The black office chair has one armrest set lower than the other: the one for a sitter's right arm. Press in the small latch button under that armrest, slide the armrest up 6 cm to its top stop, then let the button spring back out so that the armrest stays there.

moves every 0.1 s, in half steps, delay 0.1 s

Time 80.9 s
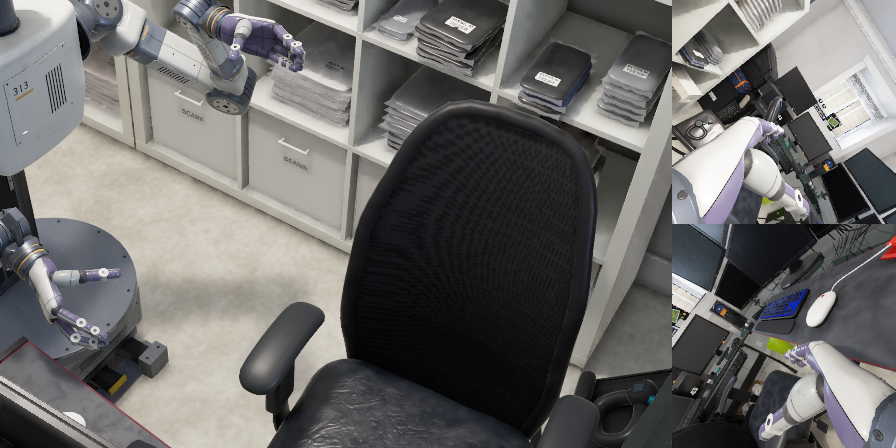C546 R423840528599517497493526404096t515488623i521606624m504606625r487607622l472604602e330893569 L484787631519492402402496481096t515512623i521394624m504394625r487393622l472396602e462866706

hold
Rt507504501i500503499m500501500
Rt537527501i501509496m500509499r500504499
Rt558557487i503525486m500522495r499513495l497504497
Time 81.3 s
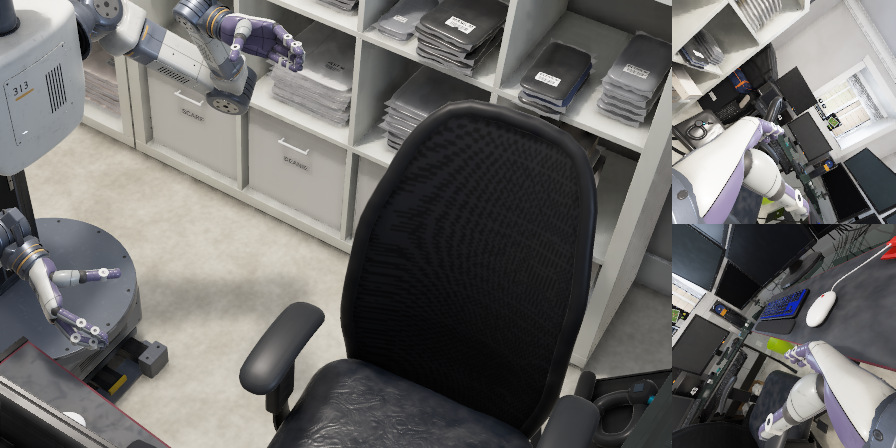C546 R423840528599517497493526404096t516489623i521606624m504606625r487607622l472604602e330893569 L484787631519492402402496481096t515512623i521394624m504394625r487393622l472396602e462866706

Rt550582467i505530479m500539482r497528485l494509493
Rt510588453i505530475m500535479r496531480l490516486
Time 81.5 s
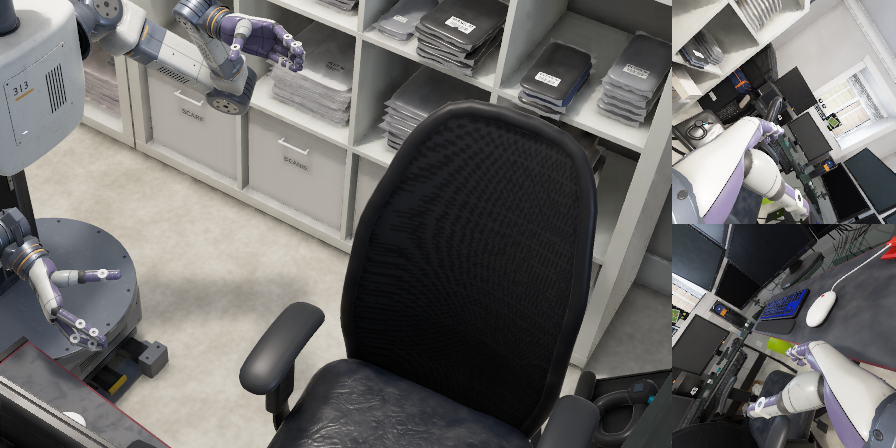C546 R423840528599517497493526404089t552512624i522615620m504617624r487612620l471605602e330893569 L484787631519492402402496481096t515512623i521394624m504394625r487393622l472396602e462866706

Rt486561464i503516485r496521484l491516485
Rt479531482i501505495l494508492
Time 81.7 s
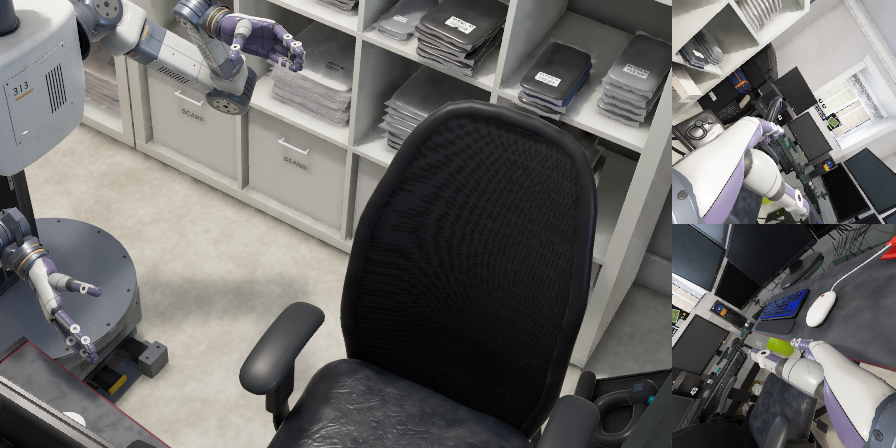C546 R423840528599517497493526404054t580571594i525635606m504644610r485634608l467611598e330893569 L484787631519492402402496481096t515512623i521394624m504394625r487393622l472396602e462866706

Rt487509496i501501499m501499501r499502498
Rt494498505i501490509m501476517r500489509l499499500
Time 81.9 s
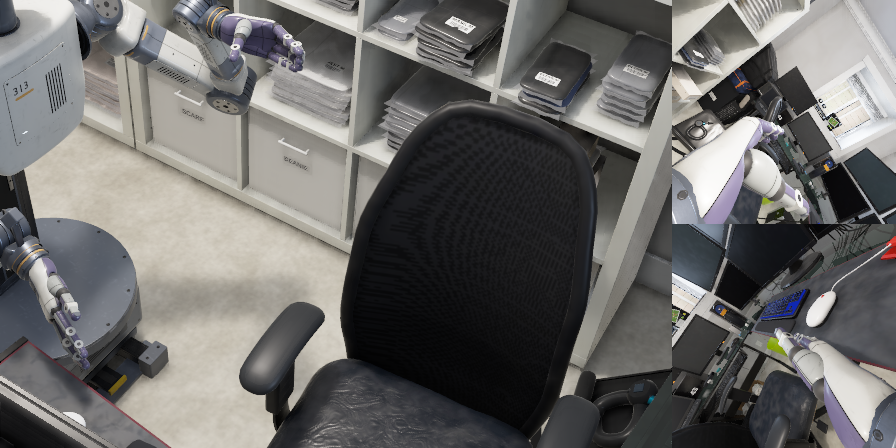C546 R423840528599517497493526404033t563599577i527642599m504651604r483642601l462619590e330893569 L484787631519492402402496481096t515512623i521394624m504394625r487393622l472396602e462866706

Rt491489513i502485513m501419517r503442521l503475513
Rt485483516i502473518m501395476r507403494l511434504
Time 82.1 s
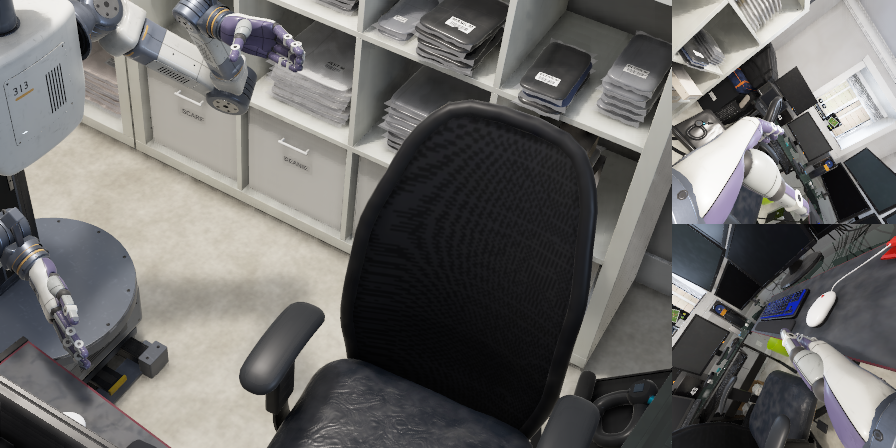C546 R423840528599517497493526404027t558601578i527639602m504645609r483640603l461617592e330893569 L484787631519492402402496481096t515512623i521394624m504394625r487393622l472396602e462866706

Rt478482513m501421445r507413452l516423471
Rt483487506i500486507m501468449r506455439l511449450
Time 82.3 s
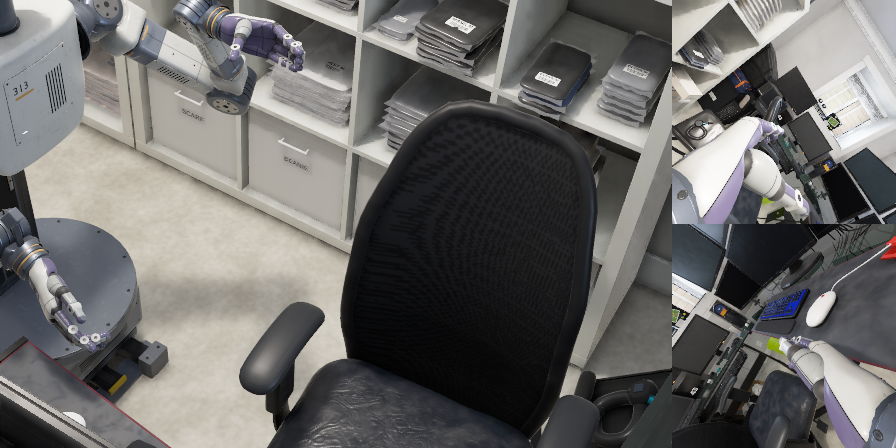C546 R423840528599517497493526404003t553594586i528630610m505595626r484605620l463603602e330893569 L484787631519492402402496481096t515512623i521394624m504394625r487393622l472396602e462866706

Rt490496499i500494503m500496478r501492462
Rt497498499m500500493l503501484
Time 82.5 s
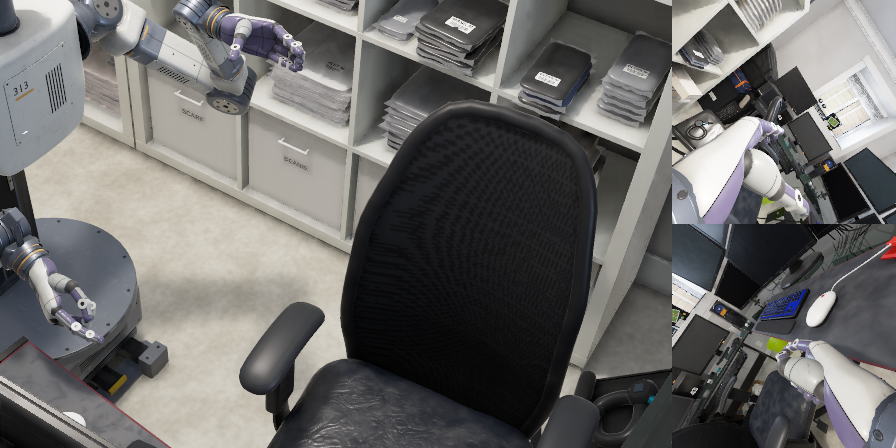C546 R423840528599517497493526404000t536581595i529613620m506540573r491537571l476536571e330893569 L484787631519492402402496481096t515512623i521394624m504394625r487393622l472396602e462866706

Rt499498501m500501494r500500497l501501495
R506502510496498500500t500497501 L500510488504502500500
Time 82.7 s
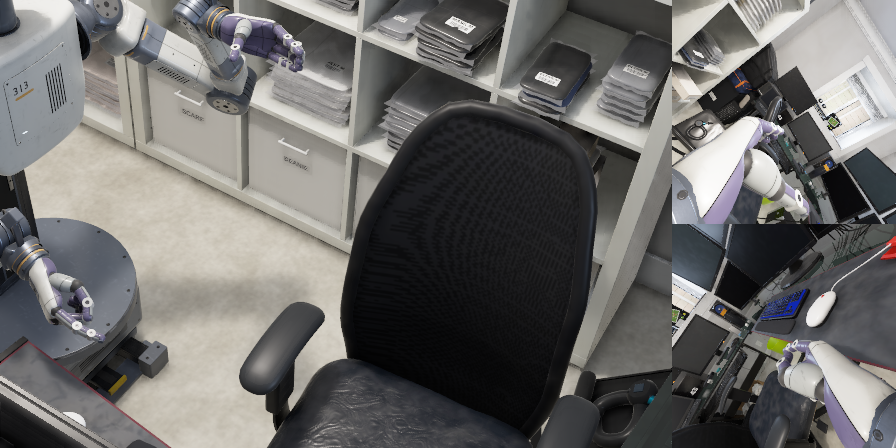C546 R423840528599517497493526404000t533581593i529611621m505540568r490538560l478537556e330893569 L484787631519492402402496481096t515512623i521394624m504394625r487393622l472396602e462866706

R516506527489496502500t500498501r500500499 L503524470511506498500
R529518545486492504500 L505542450516510495500
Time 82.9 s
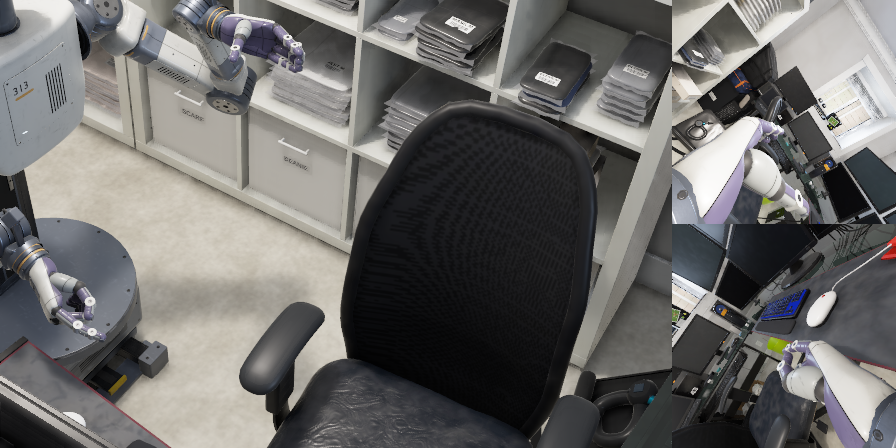C546 R424840529598517497493524403000t533579594i529610621m506540564r490537559l478537555e330893569 L484788630518493402402497482096t515512623i521394624m504394625r487393622l472396602e462866706

R539532558480488505500 L508558435522512494500
R540546560475488505500e475512536 L508566428526514493500
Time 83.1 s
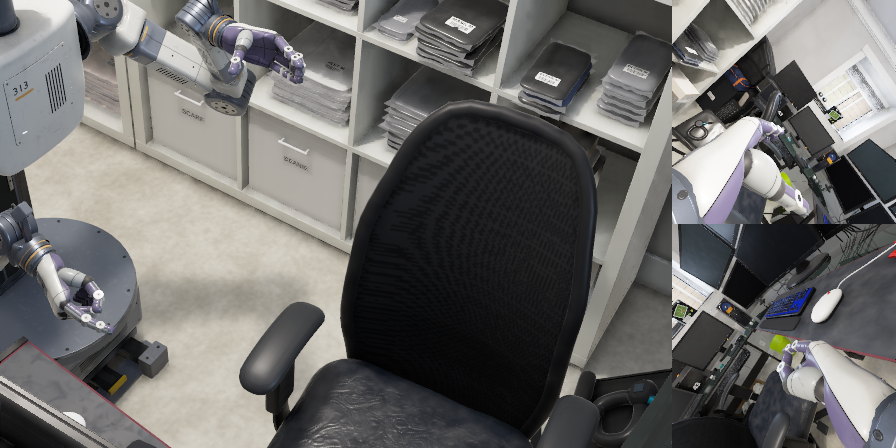C546 R427842534598518499495519402000t533578594i529610621m506540564r490537559l478537554e330894572 L484793625515499401401499485096t515512623i521394624m504394625r487393622l472396602e461867706

R538556559475488505500e466510537 L509570425529516494500
R535560554475486505500 L508570428528516492500
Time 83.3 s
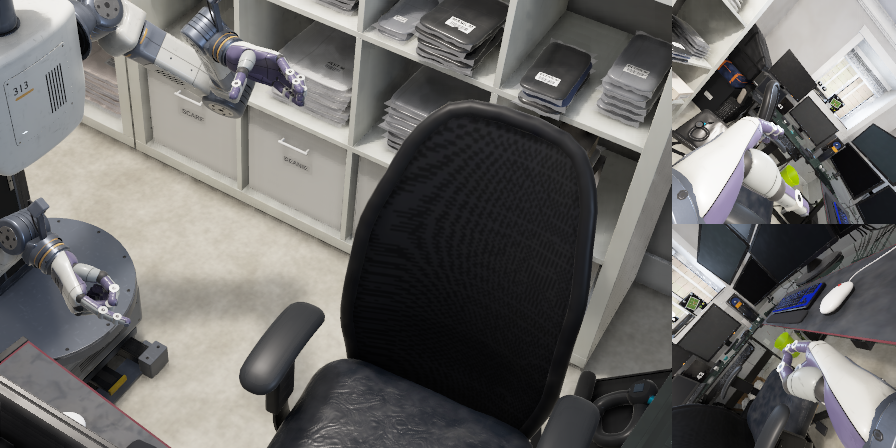C546 R430846539598520501499512401000t533578594i529610621m506540564r490537559l478537554e328896576 L485798619511506401401502489096t515512623i521394624m504394625r487393622l472396602e460868706

R535564551475486505500 L509570429526514493500
R533568548475486505500 L509572429527514495500e507494489
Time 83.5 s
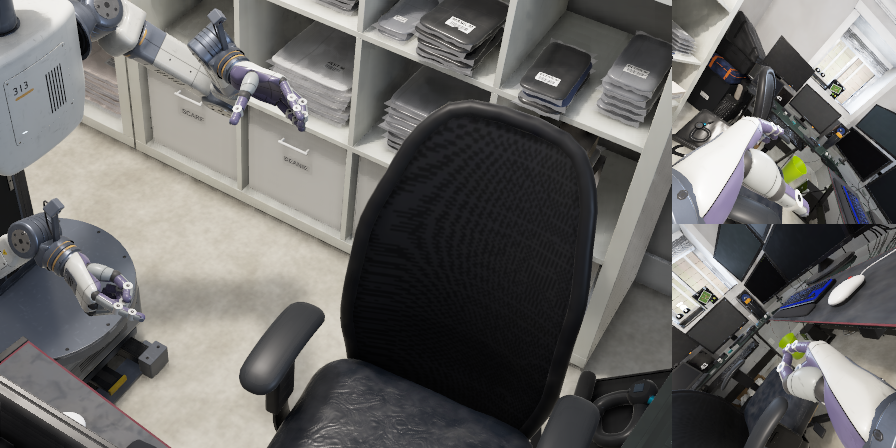C546 R435854547597523504505500400000t533578594i529610621m506540564r490537559l478537554e324897580 L485808609504519402400507497096t515512623i521394624m504394625r487393622l472396602e460868705

R531570544475488505500 L511574428529516494500
R532572542475488505500 L511574433528516492500
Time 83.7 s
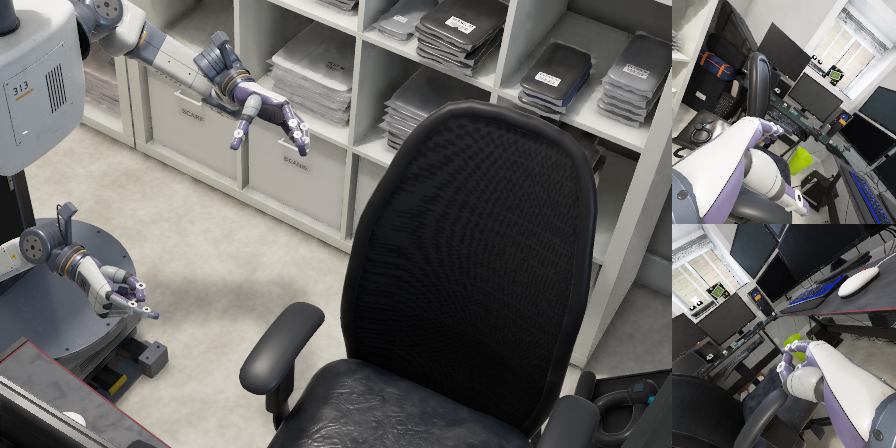C546 R438859551597525506508493401000t533578594i529610621m506540564r490537559l478537554e321897584 L486815603500526403400508502096t515512623i521394624m504394625r487393622l472396602e461868703

R533572539477486504500e486502523 L512576434526514493500
R532574537477486504500e491502520 L512578434526514493500
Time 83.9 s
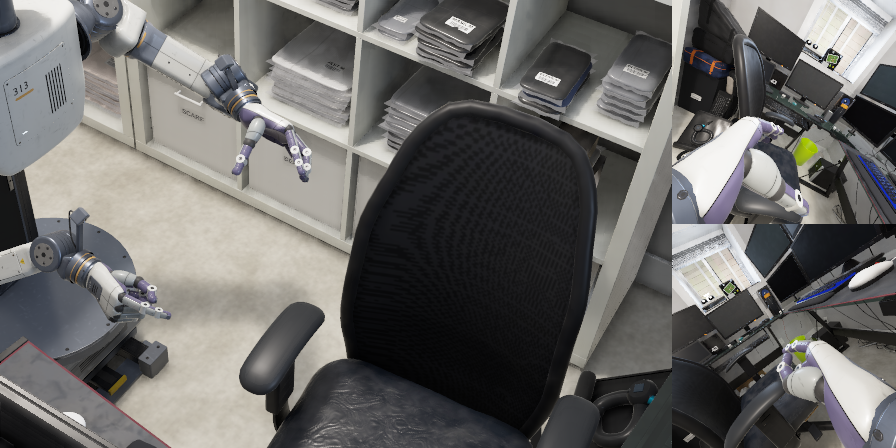C546 R442869557595529509514482403000t533578594i529610621m506540564r490537559l478537554e320898588 L487825594494539408401510511096t515512623i521394624m504394625r487393622l472396602e462867701

R531574535475488505500e498504524 L513580436526516493500
R532574534475488505500 L513580441526516493500
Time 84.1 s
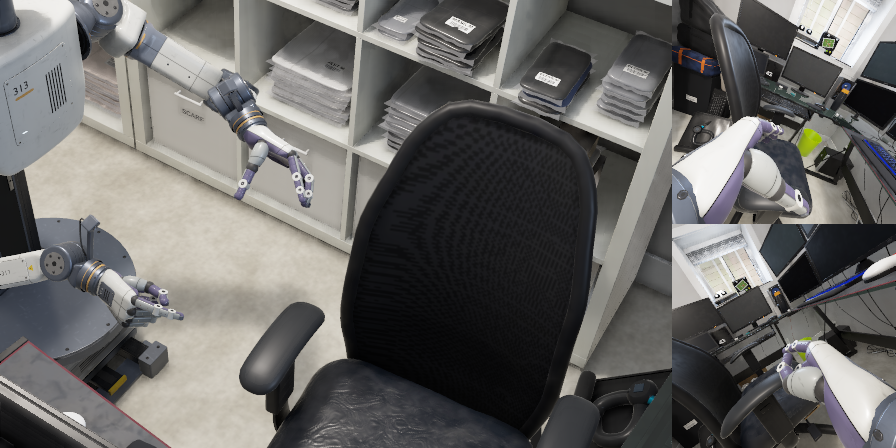C546 R445875561595531511519475405000t533578594i529610621m506540564r490537559l478537554e319898590 L488832588491546412402511516096t515512623i521394624m504394625r487393622l472396602e462866698

R533576532475486505500 L515582444528514492500
R534578529475486505500 L516586446528514492500
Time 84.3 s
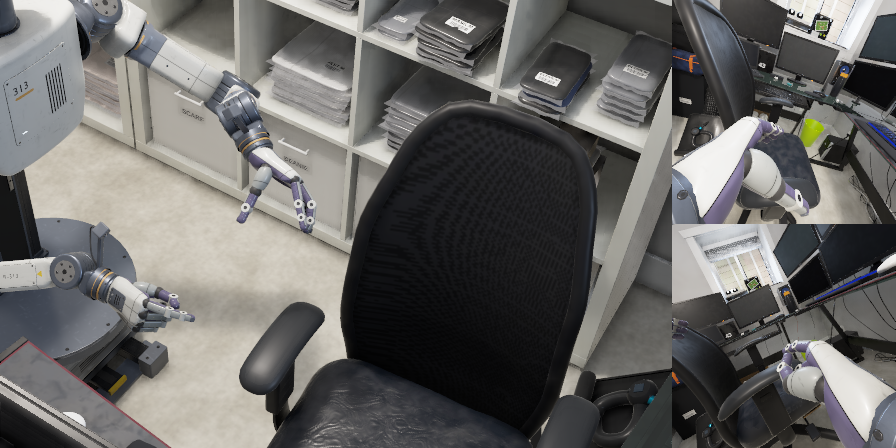C546 R449886565593534512525465410000t533578594i529610621m506540564r490537559l478537554e319899593 L490844580486557419404512525096t515512623i521394624m504394625r487393622l472396602e463865695

R534576526475488505500 L519588449526514493500
R537576522475488505500 L519588454526514493500e505484462
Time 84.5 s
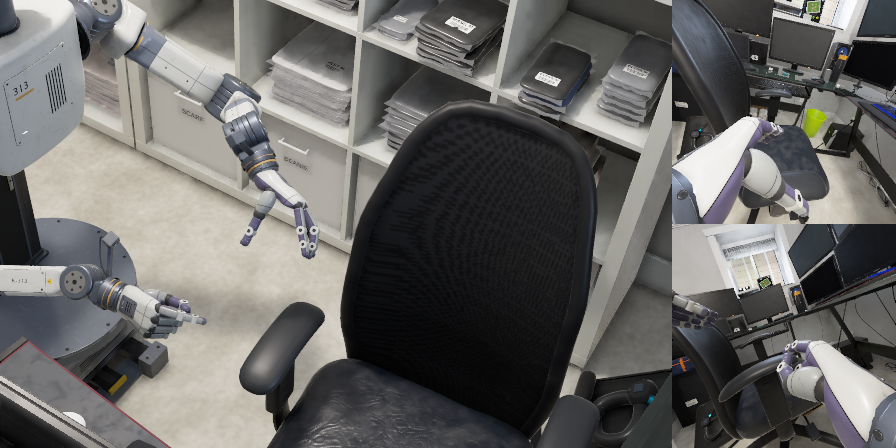C546 R453895569592538514530457415000t533578594i529610621m506540564r490537559l478537554e321900597 L491854574484566427406511531096t515512623i521394624m504394625r487393622l472396602e464864691

R538576517475488505500 L520588460526514493500e505482462
R538572512478488506500 L519586465523512496500e499490463
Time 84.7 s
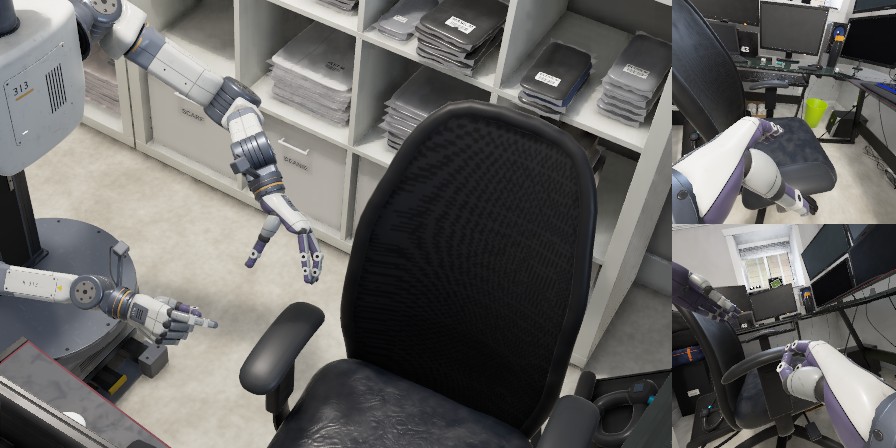C546 R457903571590541514535449421000t533578594i529610621m506540564r490537559l478537554e326900603 L493864569481573435408510538096t515512623i521394624m504394625r487393622l472396602e464862686

R537562508483490506500 L517578474516508495500e493498469
R533548501488494503500e550496521 L516566484510504497500
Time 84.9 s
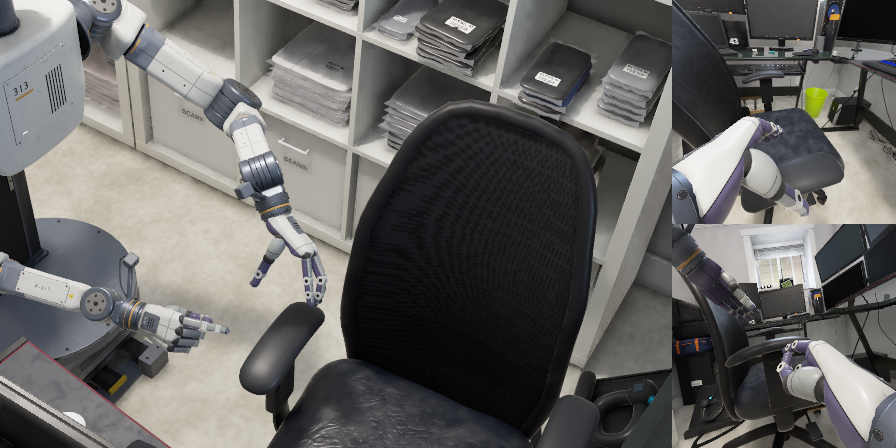C546 R461911573589544515540444428000t533578594i529610621m506540564r490537559l478537554e332901608 L495874566479579443410508543096t515512623i521394624m504394625r487393622l472396602e464861682

R527534498494498501500e537498508 L513550490
R517522494e525500499 L509534495
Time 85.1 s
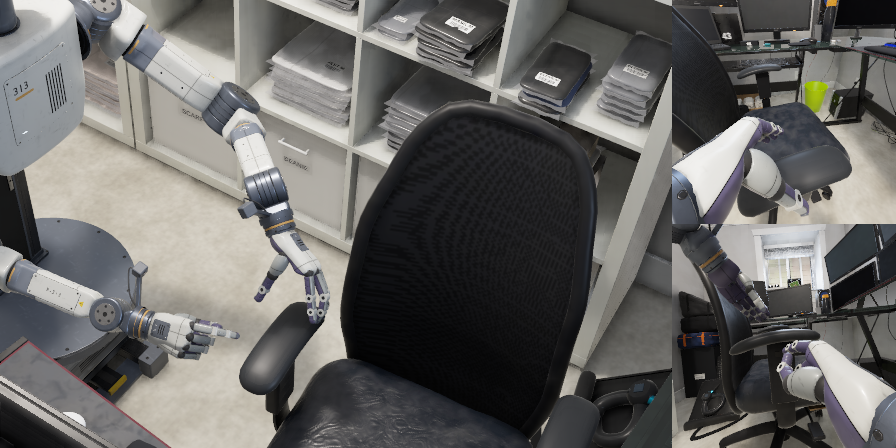C546 R465917573588546515542441432000t533578594i529610621m506540564r490537559l478537554e337900611 L497882564479582446411507545096t515512623i521394624m504394625r487393622l472396602e463861680

R511512496 L503518498
R504506495 L502506499
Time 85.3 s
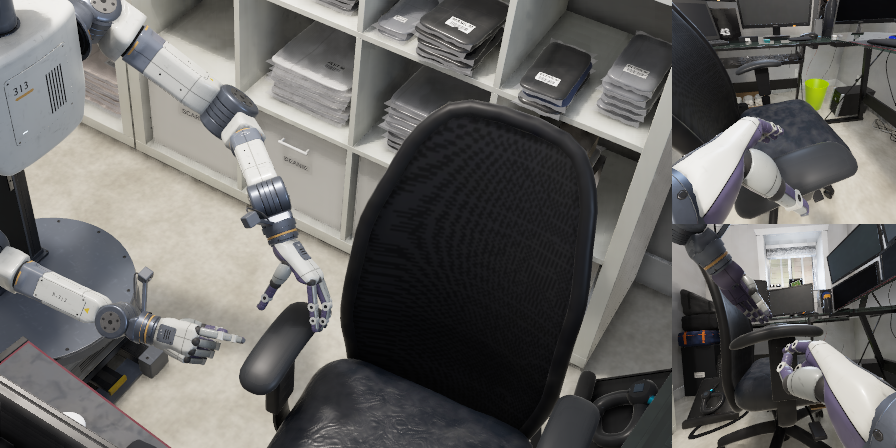C546 R467919573588546515543440432000t533578594i529610621m506540564r490537559l478537554e340900612 L498885563479582447411507545096t515512623i521394624m504394625r487393622l472396602e462862679

hold
R500500500 L500500500
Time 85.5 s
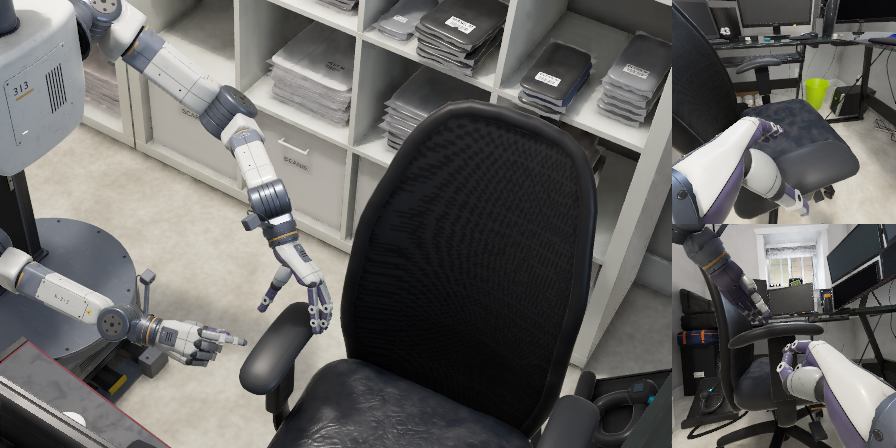C546 R468920572588546514543440432000t533578594i529610621m506540564r490537559l478537554e341900611 L498887563479582447411507545096t515512623i521394624m504394625r487393622l472396602e462862679

L500500500
Lt500499500i500501500m500501500r500501500l500501500
R505500497 L501516502t500496501i500505501m500505500r500505500l500503502
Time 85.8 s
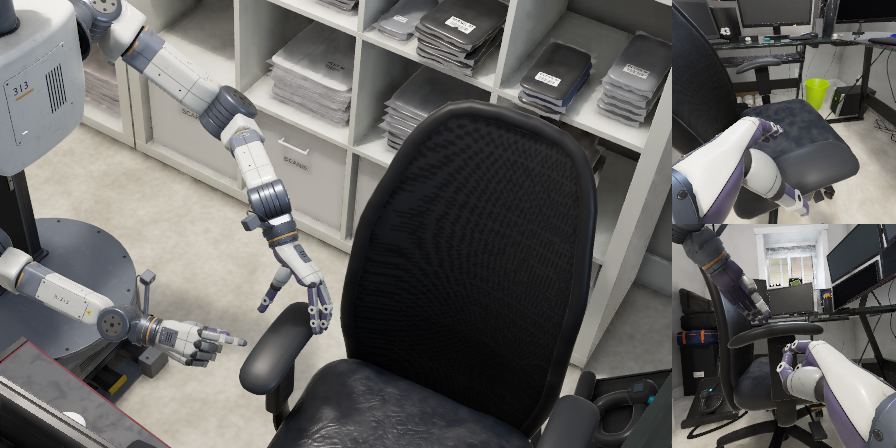C546 R468921572588546514543440432000t533578594i529610621m506540564r490537559l478537554e341900611 L498887563480582447411507545096t515512623i521394624m504394625r487393622l472396602e462862679

R513500495 L499542503i500506501
R518500491 L499558503t500492501i500507501m500505500r500505500
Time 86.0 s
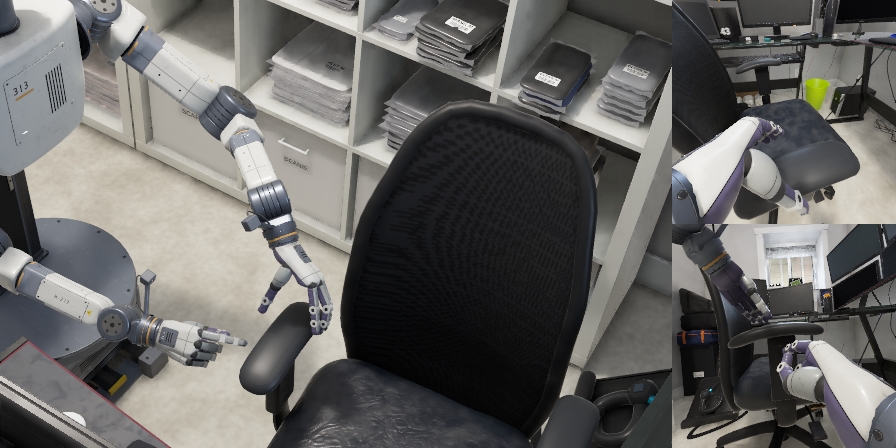C546 R469920572588546514543440432000t533578594i529610621m506540564r490537559l478537554e342900611 L498888563480582447411507545096t515510623i521397625m504395625r488395622l472397603e462863679

R522498489e517498478 L501554502i500506500m500505500r500505500l500502501
R524498490e519498477 L501538502t500494500i500505500m500505500r500505500l500503502
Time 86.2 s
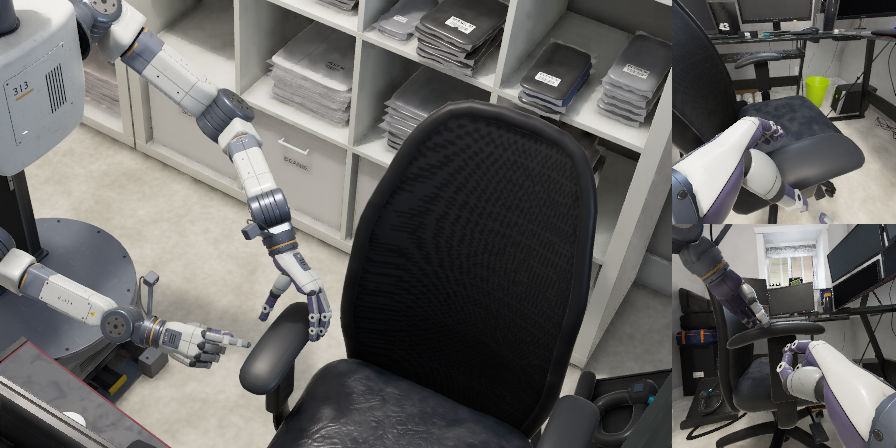C546 R471921571588546514543440432000t533578594i529610621m506540564r490537559l478537554e344900610 L498894563479582447411507545092t515507624i521401625m504399625r488398622l472398604e460865679

R523500491e520498483 L500522500t500496500i500504500m500505500r500505500
R521500492e520498486 L500510500t500496500i500505500m500505500r500505500l500503501
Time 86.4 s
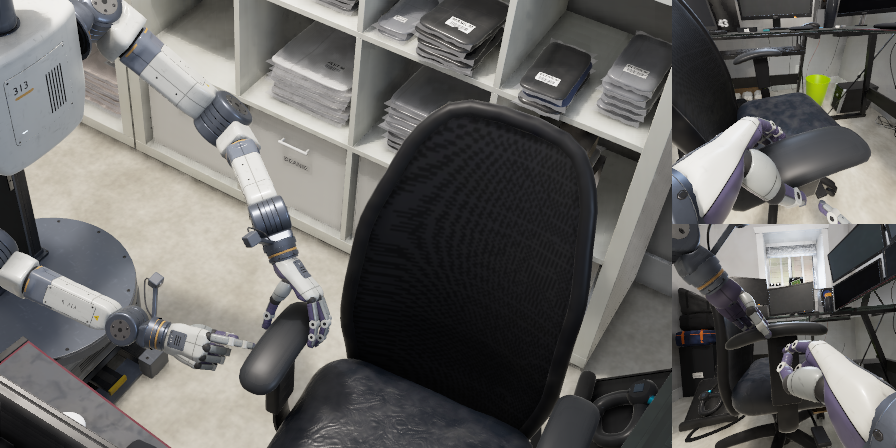C546 R473920570588546514543440432000t533578594i529610621m506540564r490537559l478537554e346900608 L498899563480582447411507545084t515502624i521405625m504402625r488402622l472400605e459866679

R519498489e518498487 Lt500495500i500505500m500505500r500505500
R517500490e517498490 Lt500495500i500504500m500505500r500505500
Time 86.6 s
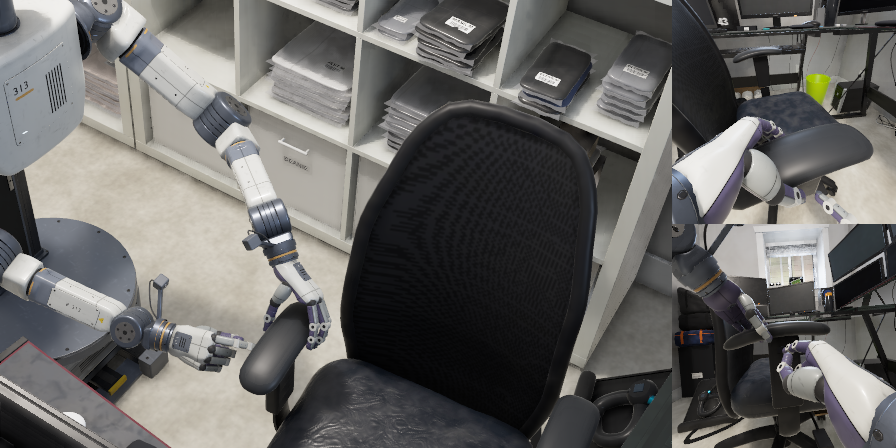C546 R475920570588546514543440432000t533578594i529610621m506540564r490537559l478537554e348899606 L499900564480582447411507545080t515501624i521407625m504404625r488404622l472402606e459867679

R516500492e515498491 L497502499t499500500i500499500m500505500r500505500l500499500
R513500495e513496490 Lm500505500r500505500
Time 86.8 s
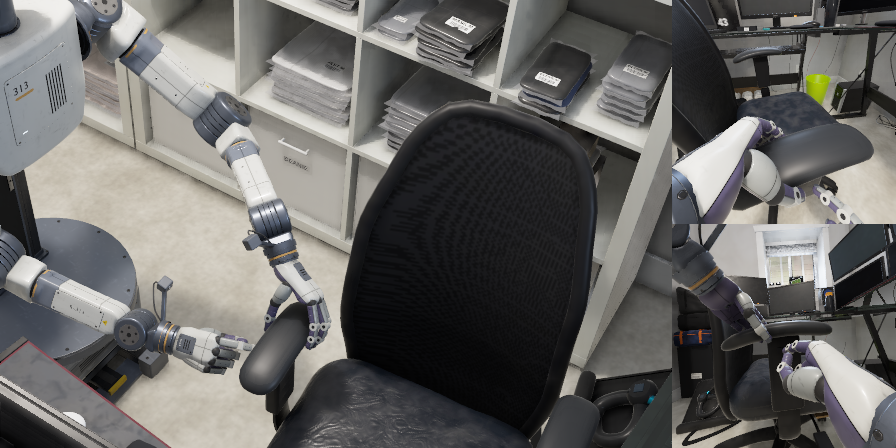C546 R478920568588546514543440432000t533578594i529610621m506540564r490537559l478537554e350899605 L499900564480582447411507545076t515499624i521409625m504408625r488408622l473403606e459867679

R512498493e511496491 Lm500505500r500505500
R510500494e511498491 Lt500491501i500505501m500502500
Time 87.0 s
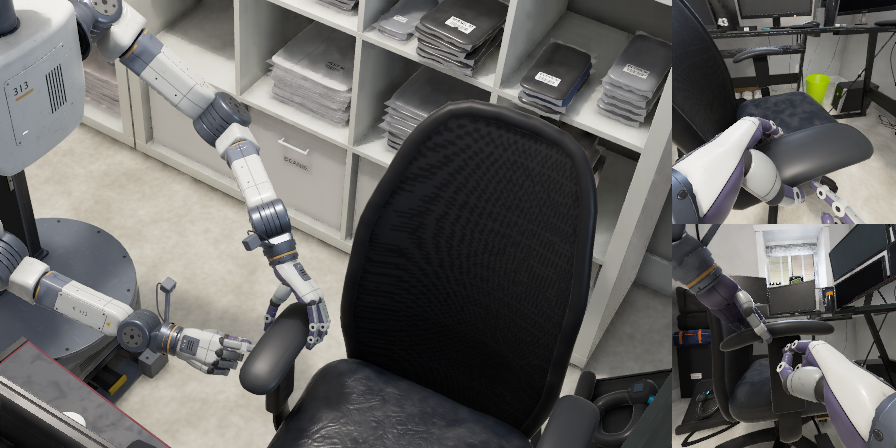C546 R479920568588546514543440432000t533578594i529610621m506540564r490537559l478537554e352899604 L499900564480582447411507545075t515499624i521408625m504410625r488410622l473403606e459867679

R510502497e509498492 Lt501477500i500512501m500505500l500499500
R510500497e508498493 Lt502464496i499519500m500509499
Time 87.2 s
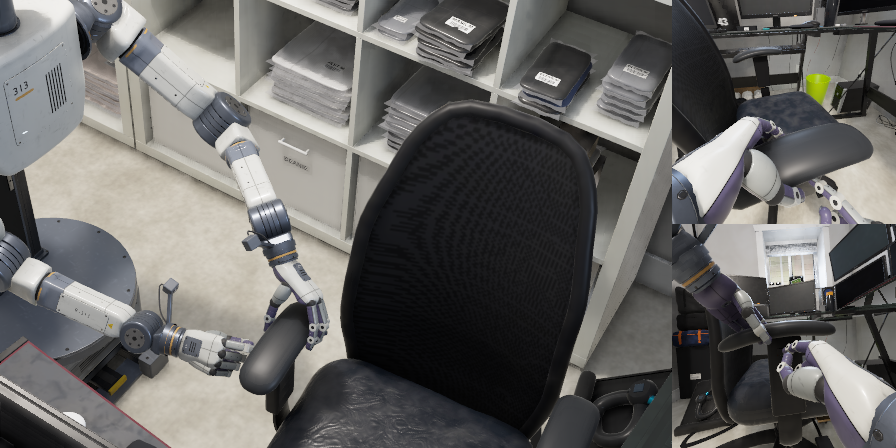C546 R480920567588546514543440432000t533578594i529610621m506540564r490537559l478537554e353899603 L499900563480582447411507545074t515498625i521408625m504411625r488414622l473402606e459867679

R507500496e506498494 Lt502463495i499521499m500511499l500502501
R508500498e505498492 Lr500506500l500504502
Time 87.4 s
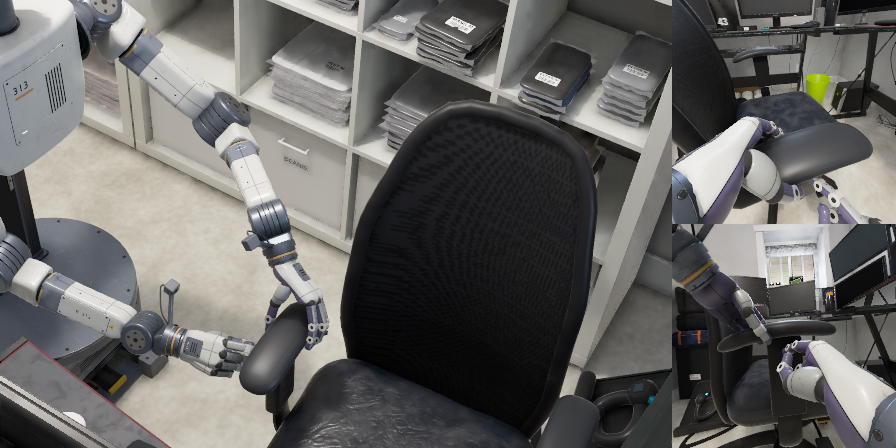C546 R481920566588546514542440432000t533578594i529609622m506540564r490537559l478537554e353898602 L498900564480582447411507545071t514495625i521408626m504411625r488414622l473401605e459867679

Ri499502499e505498492 Li500522499m501511498
Lt503465495
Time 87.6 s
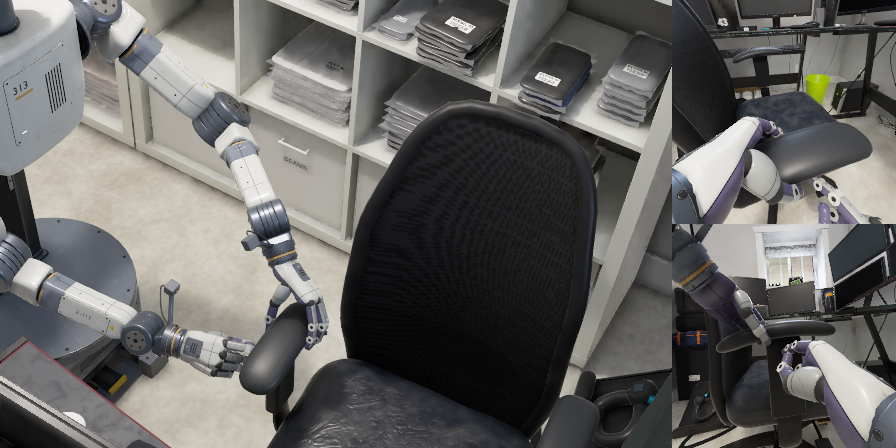C546 R481920566588545514542439432000t533578594i530608622m506540564r490537559l478537554e353898602 L498900564480582447411508545070t514495625i521408626m504411625r487414622l472402605e458867679

R507502500502498503500i499504498
hold
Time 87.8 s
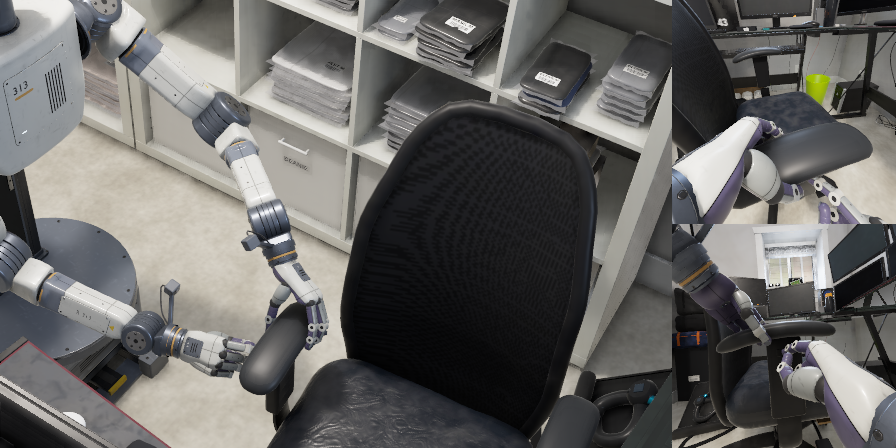C546 R481920566588545514541439432000t533578594i529607622m506540564r490537559l478537554e354898603 L498900564480582447411508545070t515495625i521409626m504412625r487415622l473402606e459867679

hold
R506500499i499504499 L500492500
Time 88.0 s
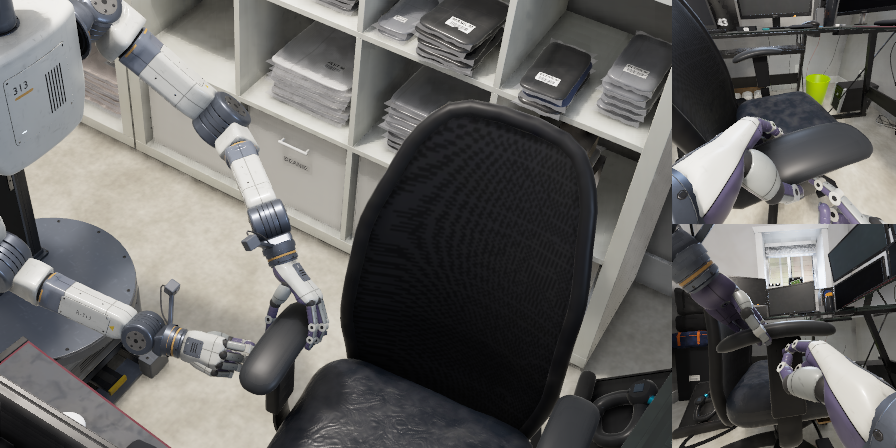C546 R481920566588545514542440432000t533578594i529608621m506540564r490537559l478537554e354898602 L498900564480582447411508545070t515495625i521409626m504412625r487415622l473402606e459867679

R506498499 L500484500
R506490499i498504499 L500474500
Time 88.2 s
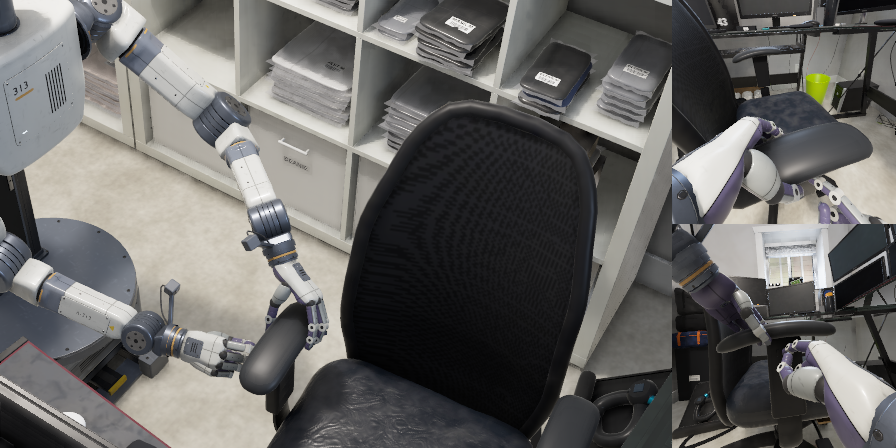C546 R481920566588545514542440432000t533578594i529608622m506540564r490537559l478537554e353898602 L498900564480582447411507545070t515495625i521409626m504412625r487415622l473402606e459867679

R506478499 L500460500
R506464499 L500444500
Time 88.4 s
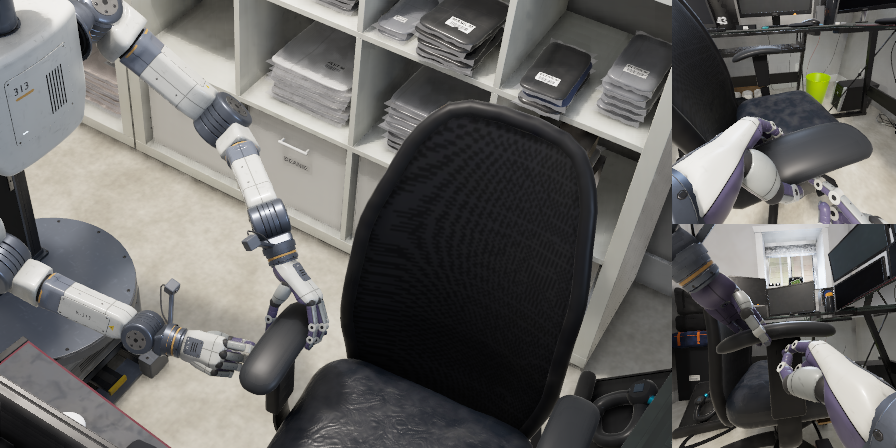C546 R481919566588546514542440432000t533578594i528606622m506540564r490537559l478537554e353899602 L498900563479583448411506545070t514495625i521409626m504411625r487415622l472402606e459867679

R505454501 L500432500
R505452501i501509497 L502418503
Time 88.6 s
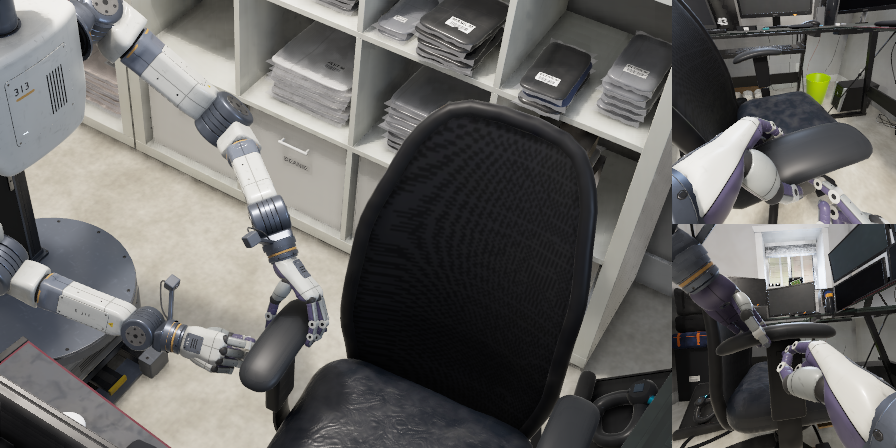C546 R481915566588546514542440432000t533578594i527604623m506540564r490537559l478537554e352899601 L498897563479583448411506545070t513495625i521409626m504411625r487415622l472403606e459866679

R504456500i501510497 L502420503
R504464500i501510497 L501430502
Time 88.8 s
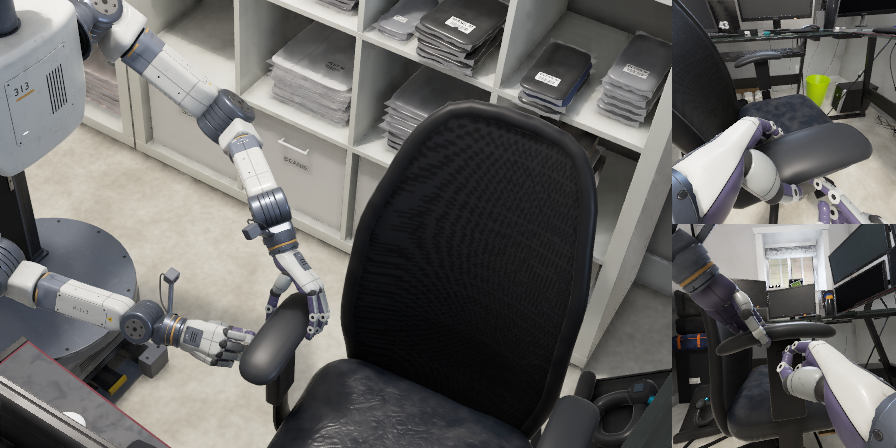C546 R481910566588546514542440432000t533578594i528605623m506540564r490537559l478537554e351899600 L498891564479583448411506545070t513495625i521409626m504411625r487415622l472402606e460865679

R506472499i500511496 L501440502
R506480499i500511496 L501448502
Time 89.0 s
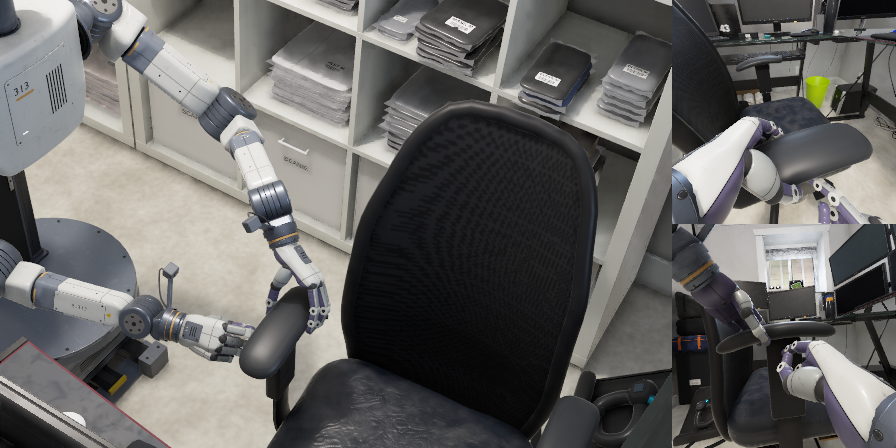C546 R481908566588546514542440432000t533578594i529606623m506540564r490537559l478537554e350899598 L498888564479583448411506545070t513495625i521409626m504411625r487415622l472402606e461863679

R506488499i500511495 L501456502e509488504
Ri499511495 Le508490502
